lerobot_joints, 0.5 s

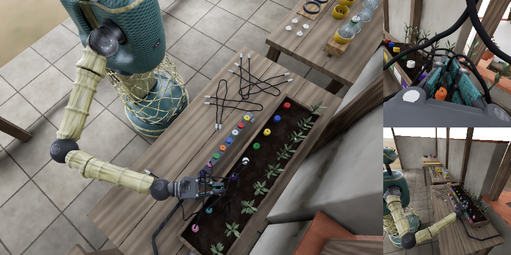R joints 46 69 135 94 154 18 -78, 889 -446 166, 81 59 0, 59 -81 0, 11. Torso joints 523. Camera 931 -604 1100, -28 30 -91, 81 59 -5
{"j1.pos": 45.6, "j2.pos": 69.3, "j3.pos": 135.4, "j4.pos": 94.1, "j5.pos": 154.5, "j6.pos": 18.4, "j7.pos": -78.0, "grip.pos": 10, "t1.pos": 522.9}

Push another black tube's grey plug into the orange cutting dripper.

{"j1.pos": 45.7, "j2.pos": 69.1, "j3.pos": 135.3, "j4.pos": 93.9, "j5.pos": 154.3, "j6.pos": 18.5, "j7.pos": -78.0, "grip.pos": 0, "t1.pos": 522.9}
